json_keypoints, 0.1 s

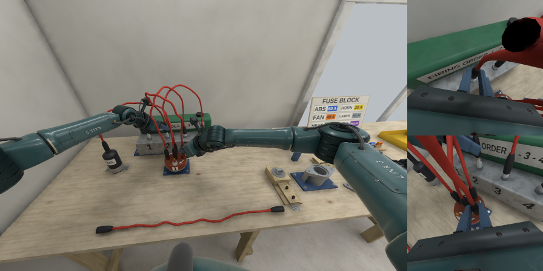R 568 14 117, 55 53 -65, 70 -72 0, 17. L 698 103 153, 59 -48 -65, -64 -77 -1, 17. Base. Camera 117 -12 502, 81 -11 -58, -13 -99 0
{"right": {"points": [502.6, -49.4, 194.3, 555.5, 27.7, 116.8, 581.2, 1.2, 116.9]}, "left": {"points": [627.6, 160.9, 231.3, 686.7, 89.3, 153.1, 710.3, 117.7, 153.6]}, "base": [0.0, 0.0, 0.000]}

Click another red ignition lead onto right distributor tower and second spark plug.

{"right": {"points": [501.8, -48.3, 184.3, 560.5, 22.7, 106.8, 574.4, 8.4, 106.9]}, "left": {"points": [627.6, 160.9, 221.3, 692.1, 95.8, 143.2, 704.9, 111.2, 143.5]}, "base": [0.2, 0.0, 0.000]}
